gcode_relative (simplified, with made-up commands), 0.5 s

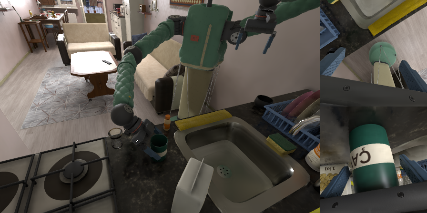R 1018 60 977, -13 75 -64, -98 -18 0, 100. L 563 309 1317, 0 0 -100, 0 -100 0, 110. Camera 1418 204 1486, -76 -30 -58, -40 92 5

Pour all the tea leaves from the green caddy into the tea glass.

T1 G91 G1 X0.0 Y0.2 Z0.3 A-0.1 B0.2 C0.0 S64.0
